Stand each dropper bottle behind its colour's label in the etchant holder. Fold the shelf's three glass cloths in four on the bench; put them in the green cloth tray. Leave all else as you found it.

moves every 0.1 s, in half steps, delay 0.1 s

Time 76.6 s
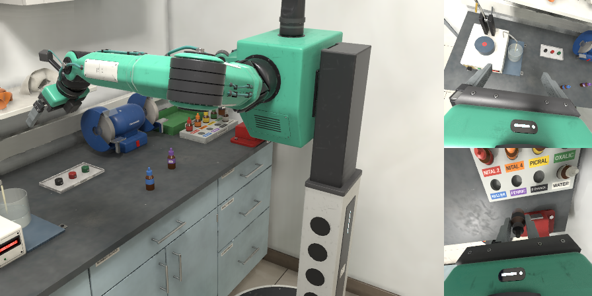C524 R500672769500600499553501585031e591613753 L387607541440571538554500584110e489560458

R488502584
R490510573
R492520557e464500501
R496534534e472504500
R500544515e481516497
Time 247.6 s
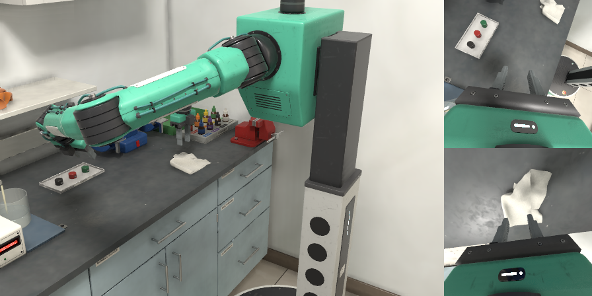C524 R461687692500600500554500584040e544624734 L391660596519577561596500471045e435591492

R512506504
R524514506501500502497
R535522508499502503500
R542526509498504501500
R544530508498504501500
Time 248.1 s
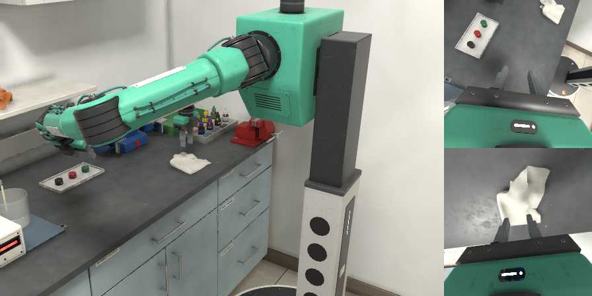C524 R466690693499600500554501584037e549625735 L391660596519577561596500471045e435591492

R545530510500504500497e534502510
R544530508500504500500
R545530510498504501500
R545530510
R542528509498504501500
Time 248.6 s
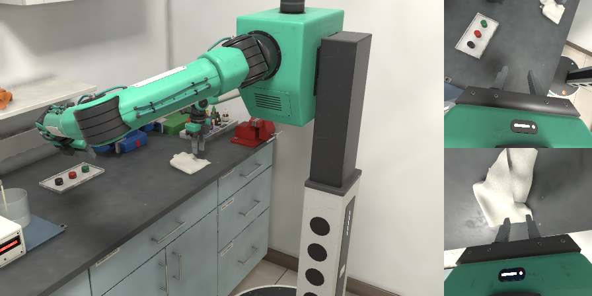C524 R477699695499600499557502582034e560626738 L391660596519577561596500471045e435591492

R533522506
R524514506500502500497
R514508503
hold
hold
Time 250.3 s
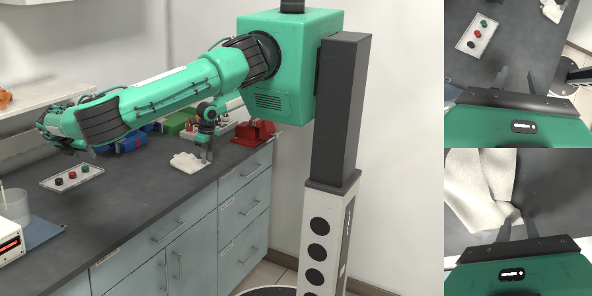C524 R485711697499600498559502581031e566630737 L391660596519577561596500471045e435591492

hold
hold
hold
R501504497500500500496
R500504496500500500492
R500504496500500500500
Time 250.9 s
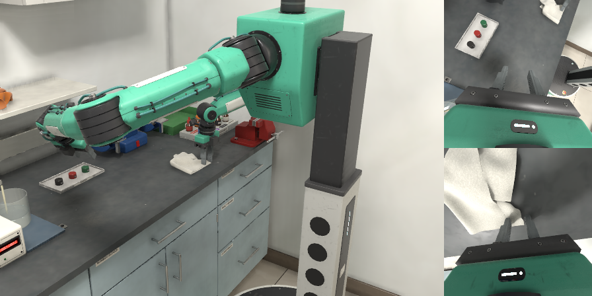C524 R484711697498600498559503581027e566630737 L391660596519577561596500471045e435591492

R501504497500500500494
R500504496
R500504496500500500496
R499506496498500501500
R501506497
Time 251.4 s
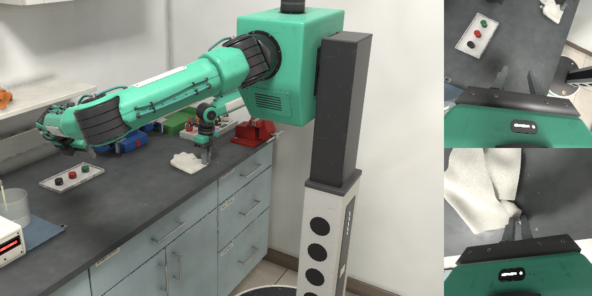C524 R484711696498600497559504581013e566631736 L391660596519577561596500471045e435591492

R501504497
hold
hold
hold
R507504506500500500493
R510502509500500500493
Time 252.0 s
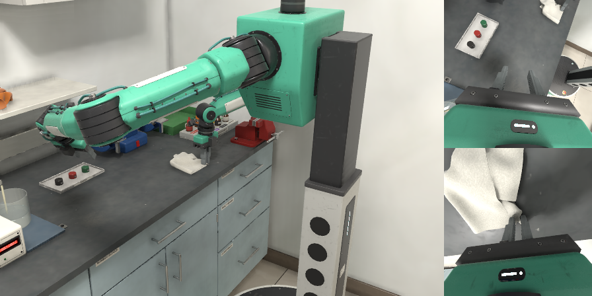C524 R483711695497600496559505581013e565631736 L391660596519577561596500471045e435591492

hold
R505502502500500500495
hold
hold
hold
R502490499502500499500 L509496505502498499500
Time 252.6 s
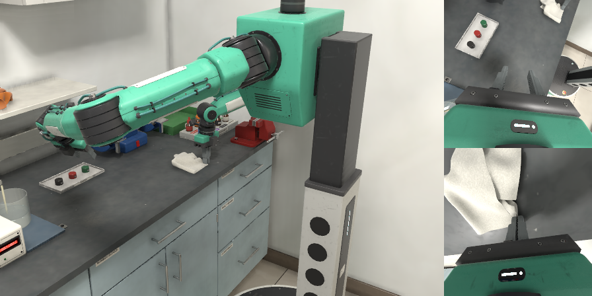C524 R484711696497600496559505581002e567630737 L391660596519577561596500471045e435591492

R499476498502498499500 L514494509
R491462495502496499500e483484507 L522494511503494501500
R489452494502496499500e478480509 L525492514504492500500
R491446493504496499500 L527492515504492500500
R491446493 L528492517504492500500
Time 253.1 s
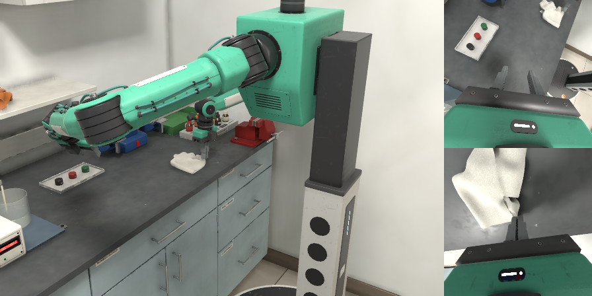C524 R482704695498600497557504582002e564627738 L395659598516575564597501475045e436590490

R491448493501496497500 L526492518504492499500
R489450494501496497500 L526492516504492499500
R486448491502496499500 L526492516504492500500
R483446490502496499500 L528492517504494500500
R480444488 L528492517504494500500e498494501
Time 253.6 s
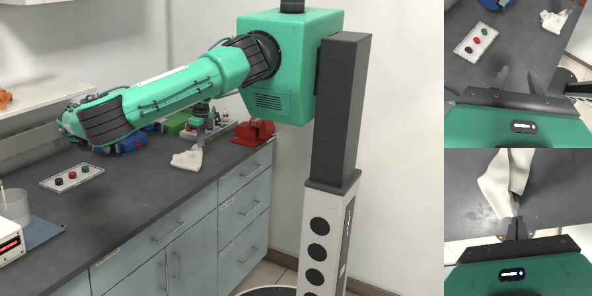C524 R478690693499600499554501584002e559624740 L401657603511573568598501482045e438589488

R475442486 L527492515504492500500
R470442484 L526492516504492500500
R470442484 L526492516504492499500
R470442484e455478496 L527492515504492499500
R470442484 L527492515504492500500
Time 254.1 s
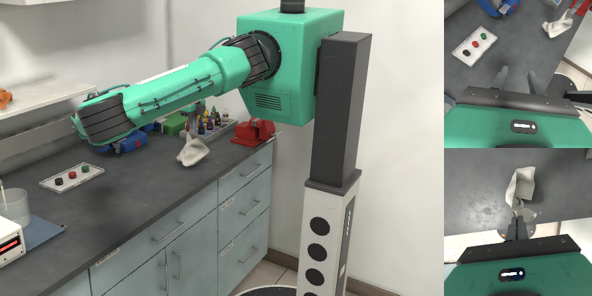C524 R471674689499600500553501585002e550620739 L408656608506570571599502490045e439588487

R470442484 L526492518504492500500
R470442484 L526492518503492501500
R470442484 L527492515503492501500
R470440484 L527492515504494500500
R469442482 L528492517504494499500
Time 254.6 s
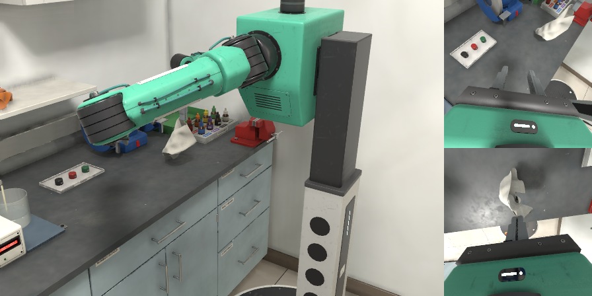C524 R461658684500600500553501585002e538614737 L415654612500567574600502498045e439588487

R469442482 L526492518504492499500
R470442484e455460490 L526492516504492500500
R470442484e455440496 L527492515504492500500
R472440483e456446492 L528492517504492500500
R472442483500500500500e460448490 L528492517504492500500
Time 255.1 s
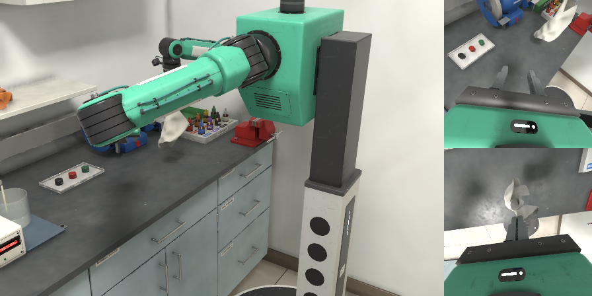C524 R452642679500600500553500585002e526604734 L421652616495564576600502505045e439589487

R471444481e459440488 L528492517504492500500
R472444483e462446485 L526492518504492500500
R474450482e465450484 L527494515504492499500
R476454484e471450486 L527492515504492499500
R478456483e472456483 L528492517504492500500
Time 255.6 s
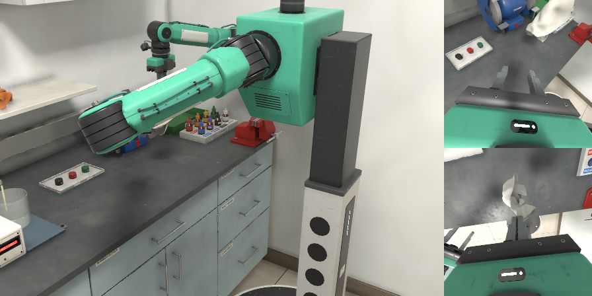C524 R443627674500600500553500584002e515589731 L428651621489561578599501513045e439594488

R478456483 L528494517503492501500
R477456481 L527492515503492501500
R478458483e474464478 L525492514504494500500
R484466487e481458484 L522494513504494500500
R490476491e487464490 L516496509
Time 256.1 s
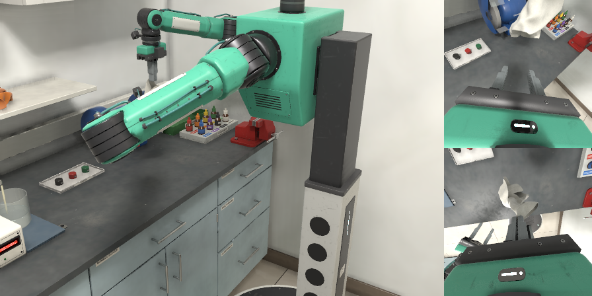C524 R436615669500600500554500584002e508578726 L434649625484558580598500520045e440600491

R496488495 L510496504e495506509
hold
hold
hold
hold
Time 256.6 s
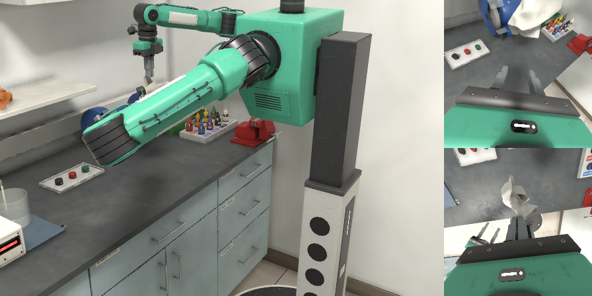C524 R434612667499600500554501584002e507573724 L436648626482558580598500522045e440602491

hold
hold
hold
hold
hold
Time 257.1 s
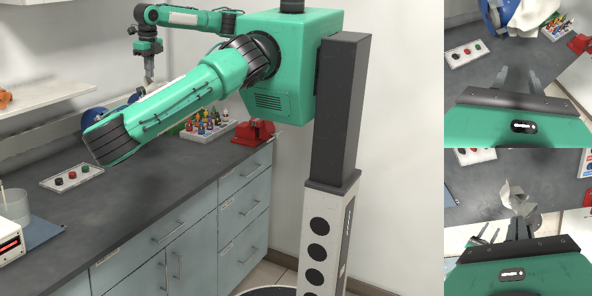C524 R434612667499600500554501584002e507573724 L436648626482558580598500522045e440602491

hold
hold
hold
hold
hold
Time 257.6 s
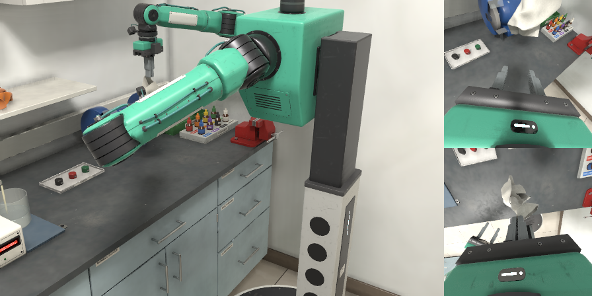C524 R434612667499600500554501584002e507573724 L436648626482558580598500522045e440602491

hold
hold
hold
hold
R487420511
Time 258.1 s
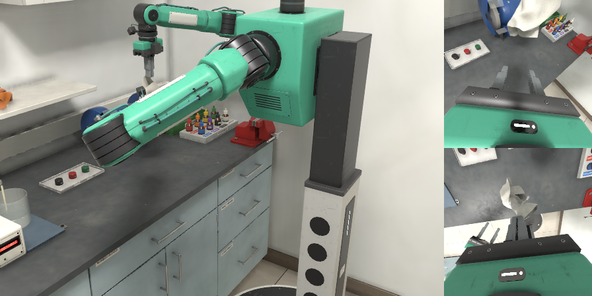C524 R434612667499600500554501584002e507573724 L436648626482558580598500522045e440602491

R479372517e486416480
R514494492e506470504
R560656466e519568527
R535616484
R456420535
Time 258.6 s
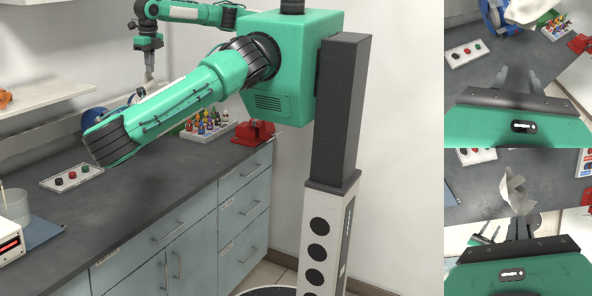C524 R437614665499600500554500584002e508570726 L436649626482558580598500522045e439603491

R432346544
R510504492502500499500e500502500
R579664449e523586530 Le500500504
R554608474
R491472514
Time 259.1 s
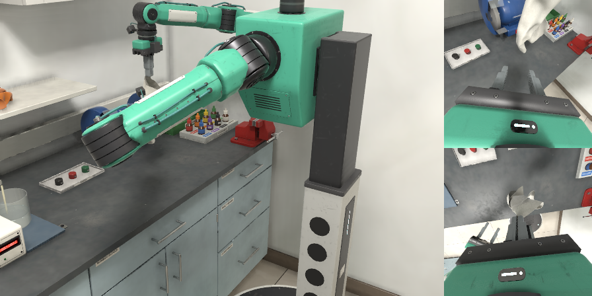C524 R437617665500600501554499584002e508572725 L436648626482557580598500522045e440602491

R474440517
R491476504 L501500497
hold
hold
hold
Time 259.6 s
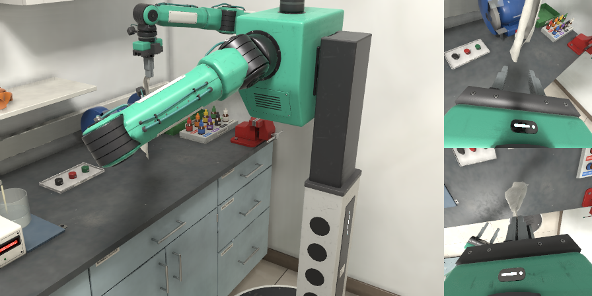C524 R434612667500600500554500584002e507569725 L436649626482558580598500522045e440602491

hold
hold
hold
hold
hold
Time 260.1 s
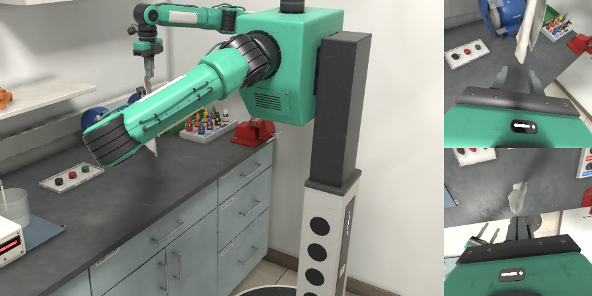C524 R434612667500600500554500584002e507569725 L436648626482558580598500522045e440602491

hold
hold
hold
hold
hold
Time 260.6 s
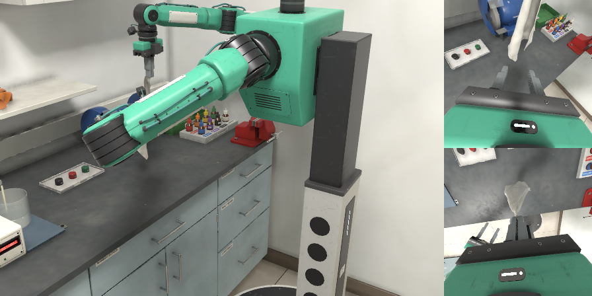C524 R434612668500600500554500584002e507569725 L436648626482558580598500522045e440602491

hold
hold
hold
hold
hold
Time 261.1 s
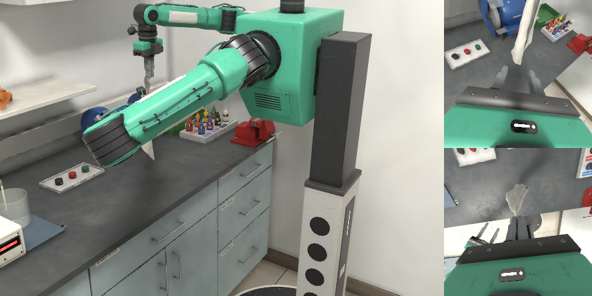C524 R434612667500600500554500584002e507569725 L436648626482558580598500522045e440602491

hold
hold
hold
hold
hold
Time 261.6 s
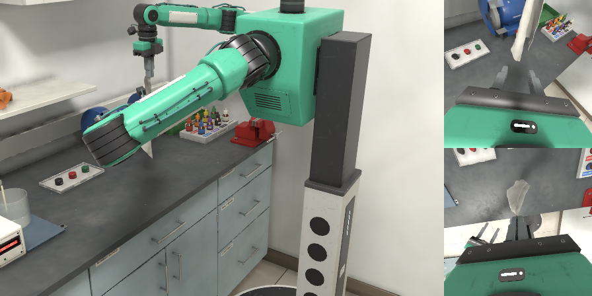C524 R434612667500600500554500584002e507569725 L436648626482558580598500522045e440602491

hold
hold
hold
hold
hold
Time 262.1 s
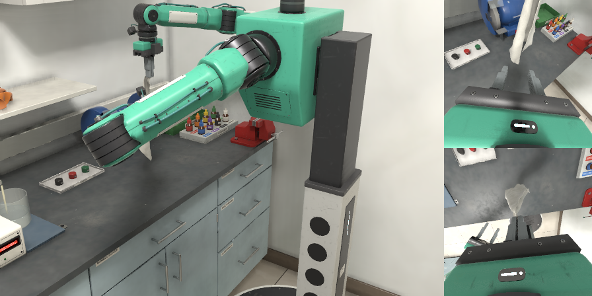C524 R434612667500600500554500584002e507569725 L436648626482558580598500522045e440602491

hold
hold
hold
hold
hold
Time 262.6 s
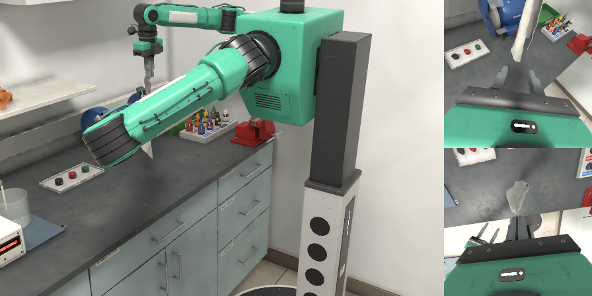C524 R434612667500600500554500584002e507569725 L436648626482558580598500522045e440602491

hold
hold
hold
hold
hold
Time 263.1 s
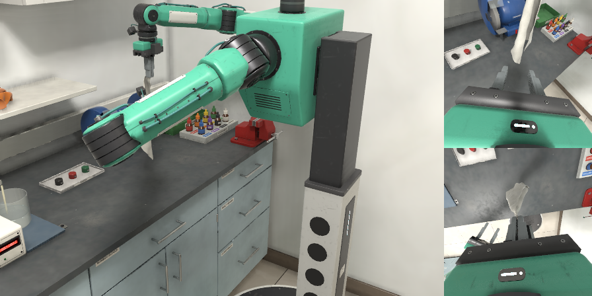C524 R434612667500600500554500584002e507569725 L436648626482558580598500522045e440602491

hold
hold
hold
hold
hold
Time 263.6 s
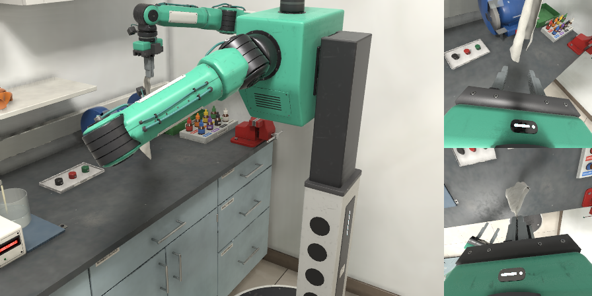C524 R434612667500600500554500584002e507569725 L436648626482558580598500522045e440602491

hold
hold
hold
hold
hold
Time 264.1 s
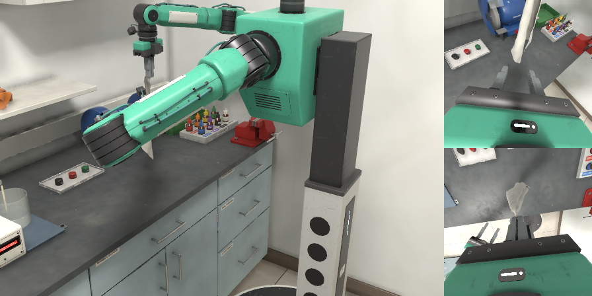C524 R434612667500600500554500584002e507569725 L436648626482558580598500522045e440602491

hold
hold
hold
hold
hold
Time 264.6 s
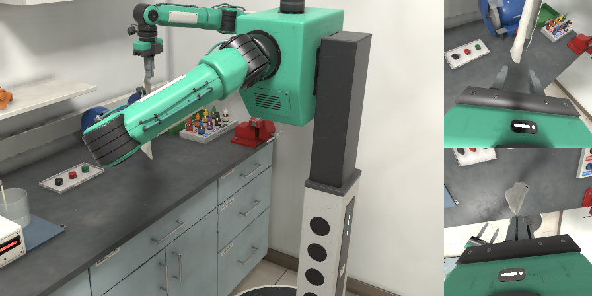C524 R434612667500600500554500584002e507569725 L436648626482558580598500522045e440602491

hold
hold
hold
hold
hold
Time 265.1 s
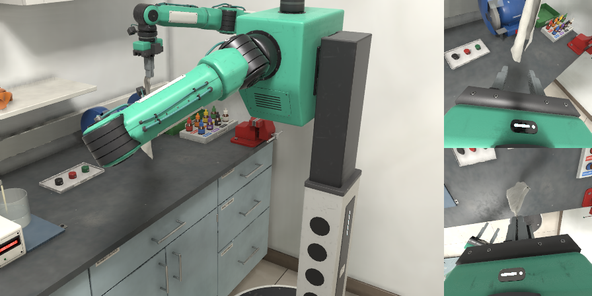C524 R434612667500600500554500584002e507569725 L436648626482558580598500522045e440602491

hold
hold
hold
hold
hold
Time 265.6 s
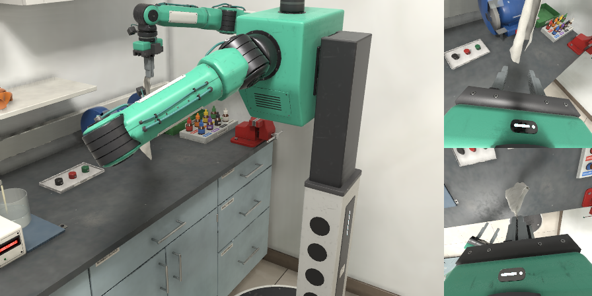C524 R434612667500600500554500584002e507569725 L436648626482558580598500522045e440602491

hold
hold
hold
hold
hold
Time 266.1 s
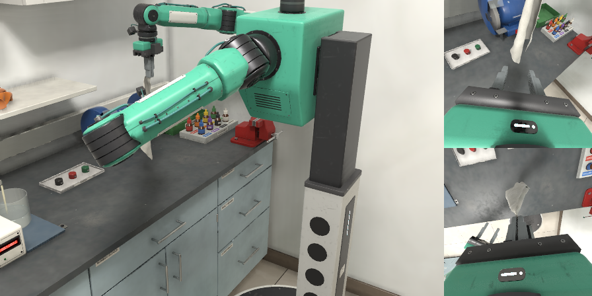C524 R434612667500600500554500584002e507569725 L436648626482558580598500522045e440602491

hold
hold
hold
hold
R505496502500492500500 L503498501
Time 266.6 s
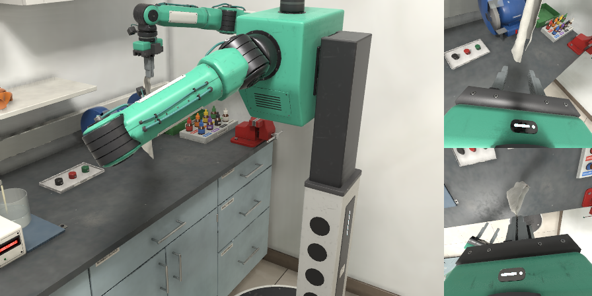C524 R434612667500600500554500584002e507569725 L436648626482558580598500522045e440602491

R505496502500484500500 L501500504500502500500
R504496505500476500500 L500500504502506499500
R504498505500472500500 L500498504502508499500
R506498504500470500500 L500498504500506500500
R508496503500468500500 L500500506500506500500
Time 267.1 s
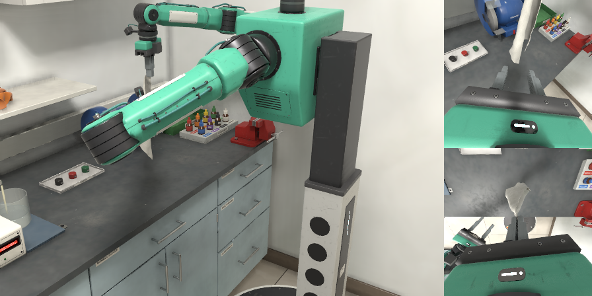C524 R435612668500600500536500593002e507570725 L435649627486557581598500518045e439601492

R507496506500468500500 L500500506501508502500
R507496506500470500500e503498503 L500500504503508501500
R506496504500470500500e503494503 L500500504502506499500e495494504
R505496502500470500500 L500498504500506500500e490492508
R506498504500470500500 L500500506500508500500
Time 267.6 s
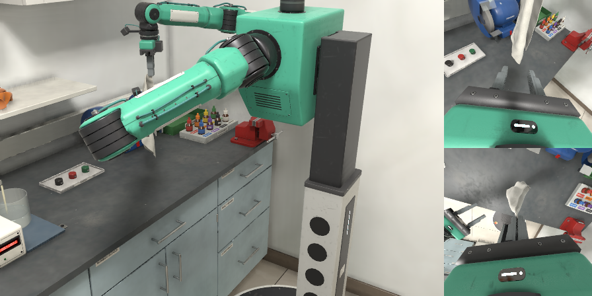C524 R435611669500600500507500600002e508569726 L434649628491556582599499511045e438599493

R507496506501468502500 L498500507500508500500
R506496504501468502500 L500500504500506500500
R506496504500470500500 L501500504502506499500
R506496504500470500500 L500498504503508501500
R507496506500470500500 L500500504501508502500
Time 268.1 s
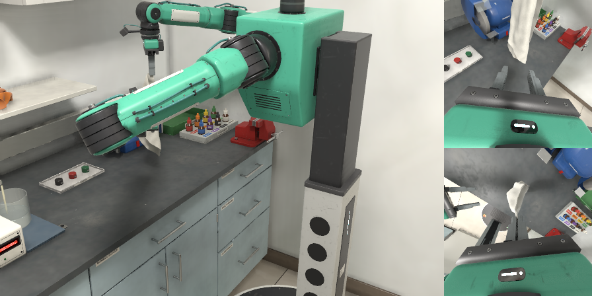C524 R436611670500600500477500597002e509569727 L433650630497555583600499504045e435597494

R507498506500470500500 L500500506500506500500
R506498504500470500500e503496501 L500500506500506500500e493498509
R506496504500468500500 L500500506500508500500e488488513
R506496504500468500500 L500500504500506500500e485480512
R506496504500470500500 L500500504500506500500
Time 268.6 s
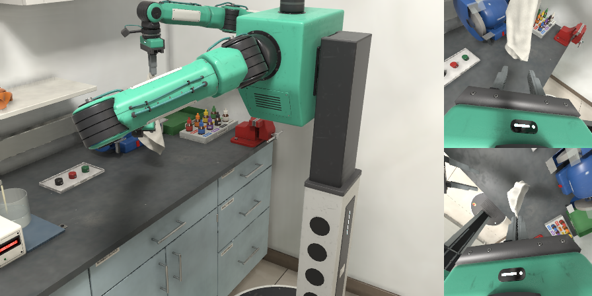C524 R437610672500600500449500586002e510569728 L432650631503555583600499497045e433594496

R506496504500470500500 L501500504502508499500
R506496504500470500500 L500500504503508501500
R506498504500470500500 L500500504501506502500
R506498504501468502500 L500500506500506500500
R507496506499468503500 L500498506500506500500
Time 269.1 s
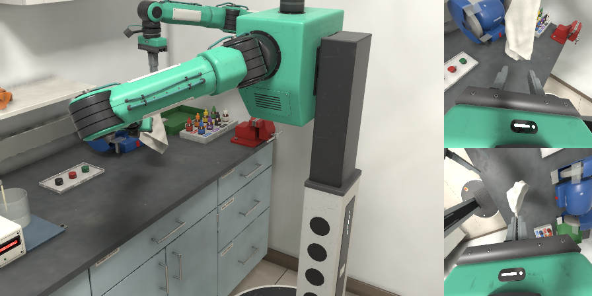C524 R437610673500600500426500567002e511569728 L431651632508554584600500491045e431590499

R507496506498470501500 L500498506500506500500
R506496504500470500500 L502500506500508500500
R506496504500470500500 L500500504500508500500
R506496504500470500500 L500500504502506499500
R506498504500468500500e501494502 L500500504503506501500e497506508
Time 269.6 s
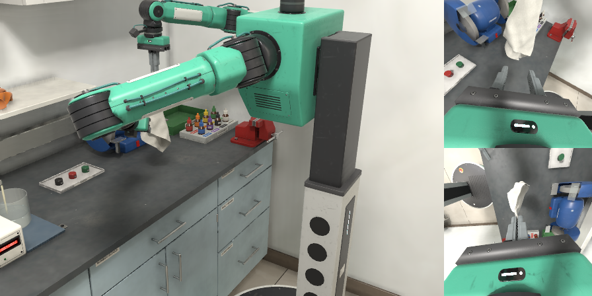C524 R438609674500600500409500542002e512570729 L430651633514554583599499484045e430591500

R506498504500468500500 L500500504501506502500
R507496506501470502500 L500498506500508500500
R507496506500470500500 L502500506502508499500
R506496504500470500500 L500498504502506499500
R505498502500470500500 L500498504500506500500
